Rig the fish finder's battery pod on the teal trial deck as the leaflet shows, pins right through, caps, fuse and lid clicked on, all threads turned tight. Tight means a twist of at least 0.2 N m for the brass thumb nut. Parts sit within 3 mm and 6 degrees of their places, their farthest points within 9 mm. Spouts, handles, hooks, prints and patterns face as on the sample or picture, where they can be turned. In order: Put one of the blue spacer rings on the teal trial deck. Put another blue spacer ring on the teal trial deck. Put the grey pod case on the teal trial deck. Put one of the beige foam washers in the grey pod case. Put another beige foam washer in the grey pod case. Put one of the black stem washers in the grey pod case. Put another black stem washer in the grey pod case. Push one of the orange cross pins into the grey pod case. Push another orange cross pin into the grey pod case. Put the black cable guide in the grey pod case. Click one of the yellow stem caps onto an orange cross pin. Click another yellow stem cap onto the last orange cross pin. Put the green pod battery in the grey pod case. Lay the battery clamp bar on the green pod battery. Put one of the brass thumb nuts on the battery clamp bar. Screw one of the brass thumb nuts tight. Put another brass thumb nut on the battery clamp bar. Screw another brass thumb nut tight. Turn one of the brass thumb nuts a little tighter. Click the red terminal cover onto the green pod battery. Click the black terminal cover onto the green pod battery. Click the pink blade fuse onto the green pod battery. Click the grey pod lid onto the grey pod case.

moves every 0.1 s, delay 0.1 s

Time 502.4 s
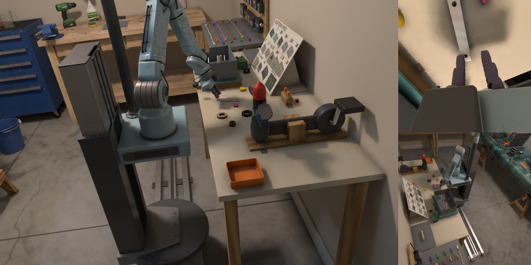C532 R506672610543589487472500404028e455551604

R501497483503502510500e525490470
R502498483503502510500e527491469
R502498483503502510500e527493467
R502497483503502510500e525494467
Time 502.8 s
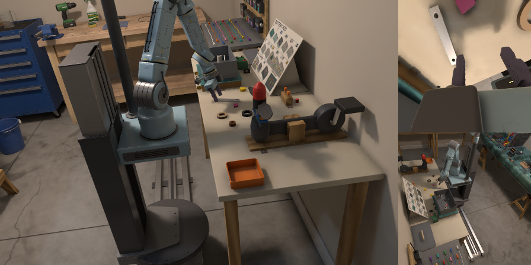C532 R506670602528595491468500405057e466545590

R501497483503502510500e523495467
R501499483503502510500e522497468
R502499483503502510500e521499468
R502499483504503510500e519500468
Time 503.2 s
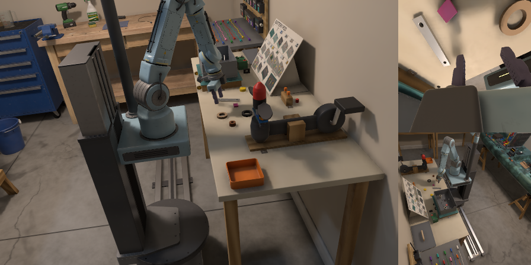C532 R507669593512599496464500407057e478543572

R502499483504503510500e517501469
R502499481504502510500e516502470
R502501477505502512500e518504467
R503504473505503513500e520507466
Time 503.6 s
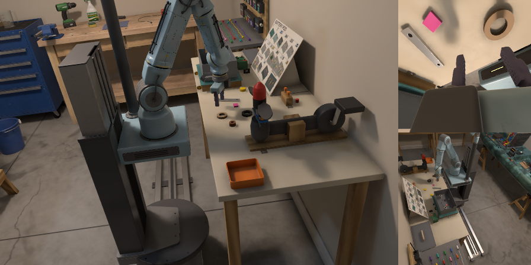C532 R507668585496600502460500408056e485544558

R503508478504503510500e519509475
R501512488502501505500e517509489
R500510496e511506498
Re504502501
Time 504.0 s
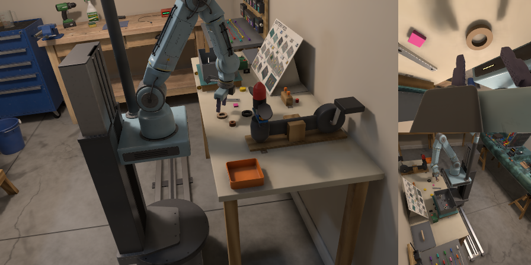C532 R508672578485599507457500410057e491547551

R500500499500500500500
hold
hold
R500506500
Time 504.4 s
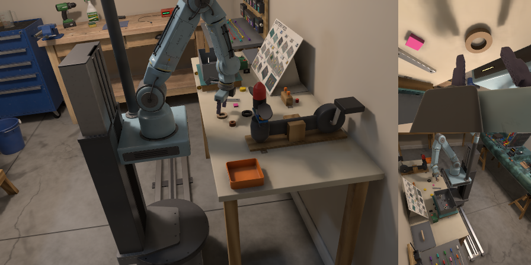C532 R508673577484598507457500410057e492547551

R501514499
R501517499
R500515500
R500510500
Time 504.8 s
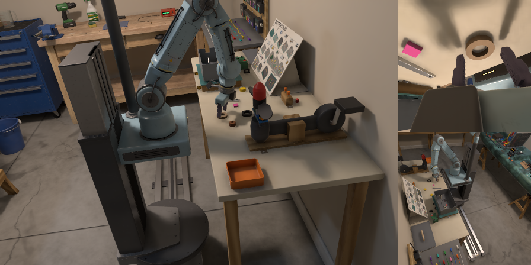C532 R508677577484598507457500410057e497551552

R500505500
hold
R500500500500500500489
hold
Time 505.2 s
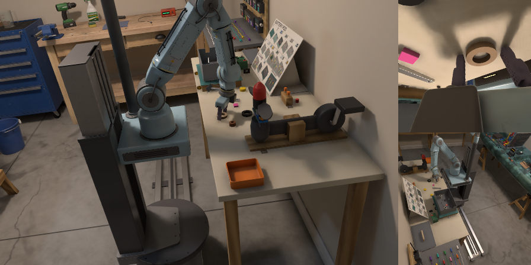C532 R508680577484599507457500409057e499552554

hold
R500500500500500500497
hold
hold
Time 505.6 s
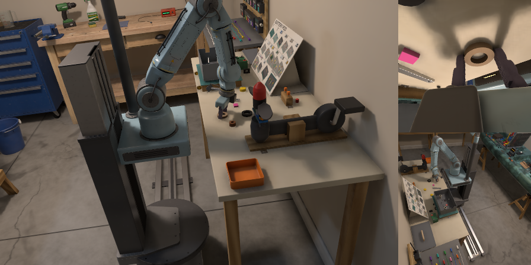C532 R508680577484599507457500409045e499552554

hold
hold
R499490500
R500479501
R500466504500501500500
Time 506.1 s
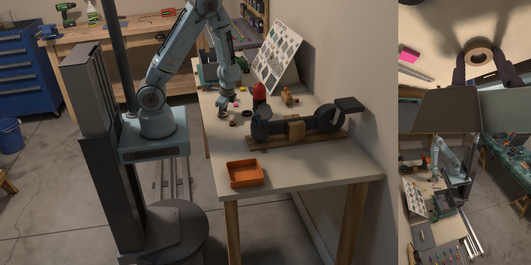C532 R508679577484598507458500409044e498551553

R501460510500503501500
R501460521501506500500
R501464533501509500500
R502471542500513500500
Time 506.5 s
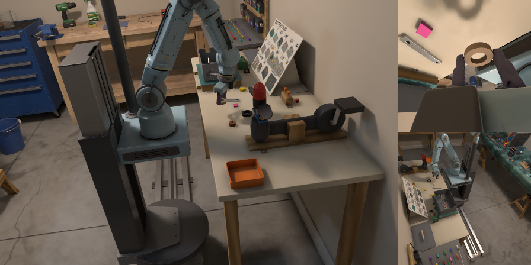C532 R509663582485598508453500412044e484542551

R502478547500516500500
R503483550500517501500
R502486551500517501500
R503488550500516500500
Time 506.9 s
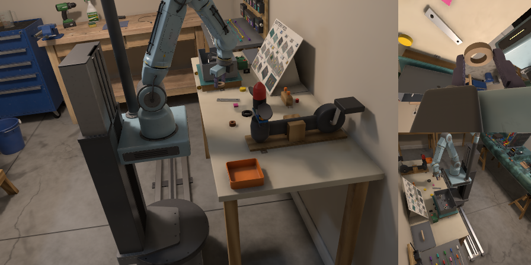C532 R510652602487598511434500425044e478540559

R503488551501516499500
R503488550501517500500
R502487549500516500500
R502487551500516500500
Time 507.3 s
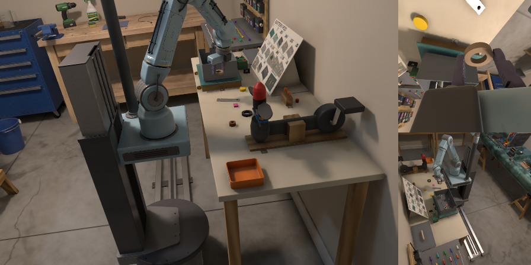C532 R512646624490598514417500444044e478542569

R502488550501517500500
R503488550501517500500
R503487551500516500500e501512527
R503488550500516500500e501514528
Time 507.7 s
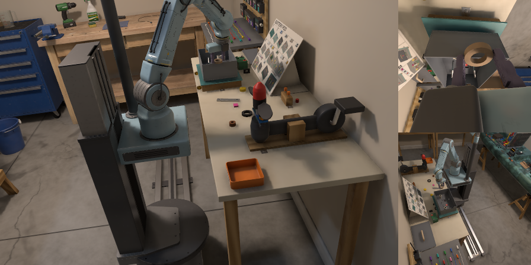C532 R513641646494598516406500466044e477546582

R503488550500517499500e499515530
R502488549500517499500e497517532
R503487550501517500500
R503488550501516500500
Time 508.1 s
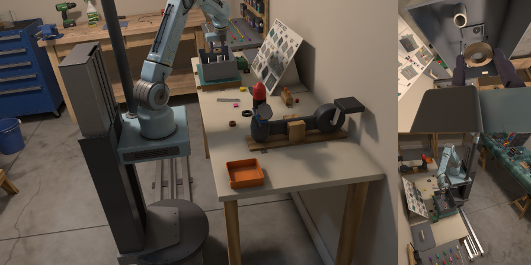C532 R515635669499599517400500491044e477553595

R503489550500516500500
R502494548500514500500
R503500546501512499500
R502513538501509499500
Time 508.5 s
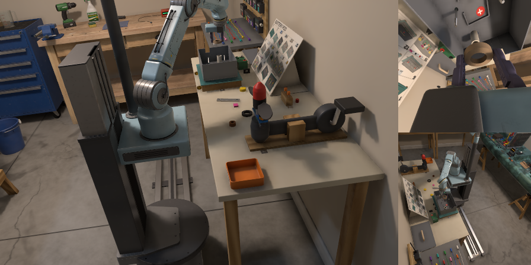C532 R516631691502599516401500515044e476566612

R502526529500507500500
R502536517
R501542506
R500536501501500499500
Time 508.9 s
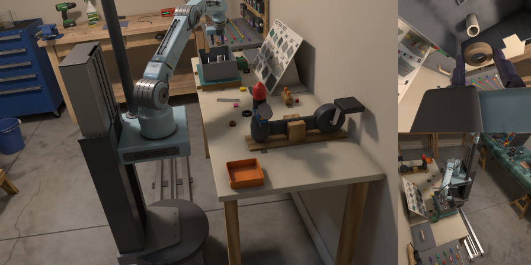C532 R517641704504599516403500526044e477580624

R500524500
R500513499
R500505499
hold
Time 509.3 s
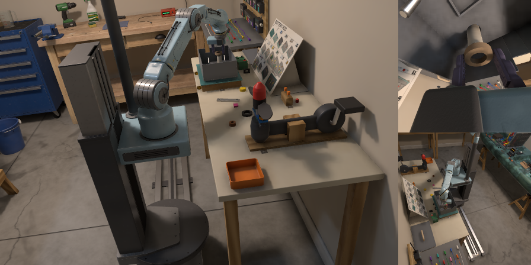C532 R517653704505598517404501526044e478583625

hold
R500504500499500500500
R500509499
R500513500
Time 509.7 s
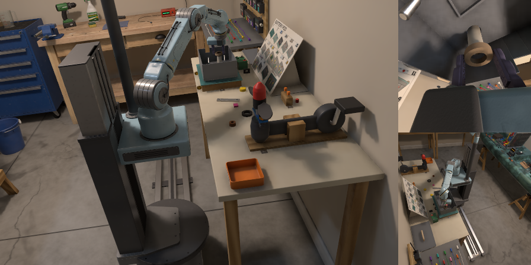C532 R517653704505599516404501526044e478583625

R500514500
R500520500
R500523500
R500520500
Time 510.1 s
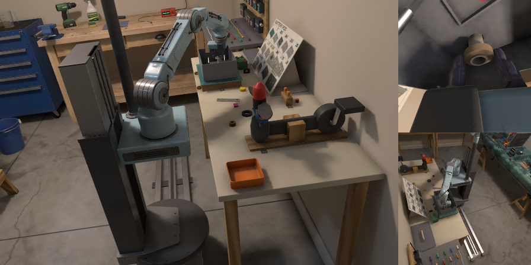C532 R517661703505599516403501526045e479586627

R500513500
R499506500
R500502500500500501496
R500500500500500501509
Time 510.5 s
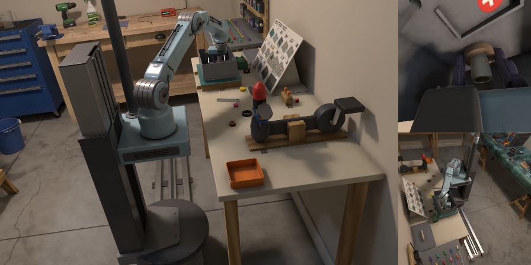C532 R517667703505599516403501526046e479588627

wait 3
R500500500500500500508
hold
hold
R500500500500500500510
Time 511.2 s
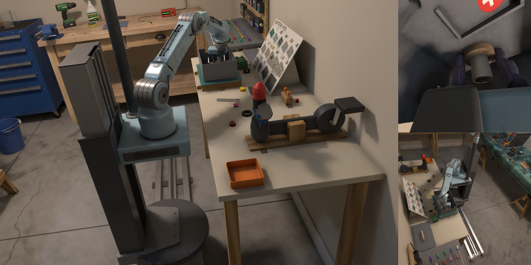C532 R517666703504599516403500526047e479588627

R500500500500500500509
hold
hold
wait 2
R501500500
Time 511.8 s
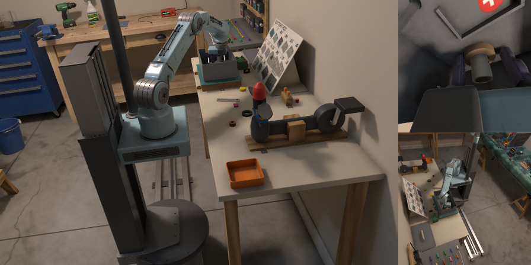C532 R517666703505599516403500526056e479588627

R502498500
R502490500e503497497
R500480499500499500500e501491495
R498466499499498500500e497487494
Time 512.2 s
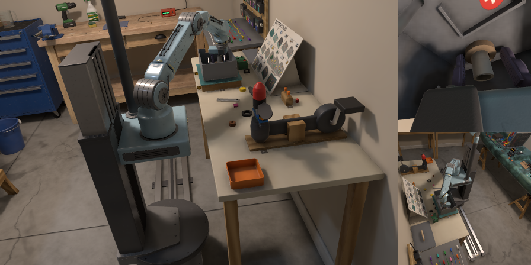C532 R518664703504599516403500526056e480586626

R495458498498495500500
R485460494495486500500
R475467489492477501500
R467477486490471500500
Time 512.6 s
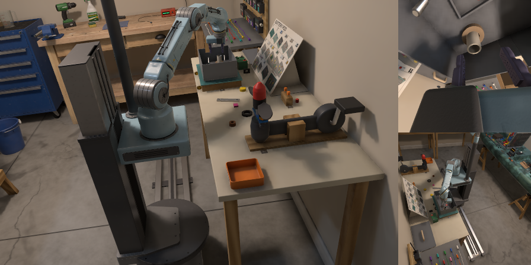C532 R515649702503599513401501515056e478581624

R464485484489468499500
R461491483488467498500
R461496483488467496500
R460499483489467495500
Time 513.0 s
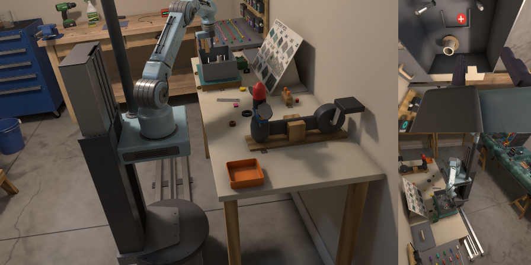C532 R500641696501600497405501469056e471573622

R460500483490467494500
R462505484491467492500
R465511486492467491500
R472522489493467491500e482493497
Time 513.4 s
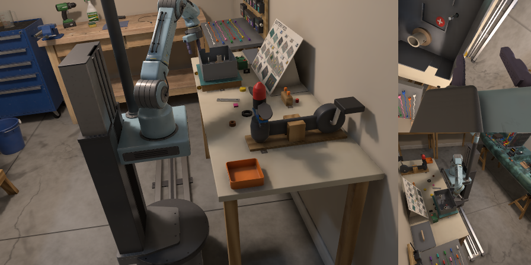C532 R483641689515598486432501427056e459565620

R482531492494468490500e487499501
R492538497496468489500
R497541500497468490500
R501542501499473491500
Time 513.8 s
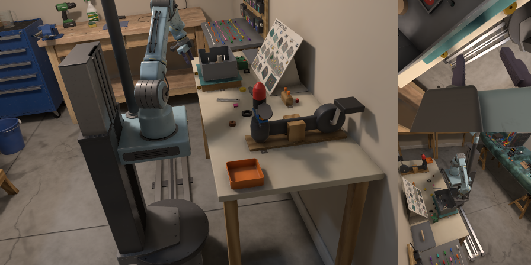C532 R474654685536593491476500403056e452564620

R503541502500479493500
R503532502500488496500
R506521501
R504510500
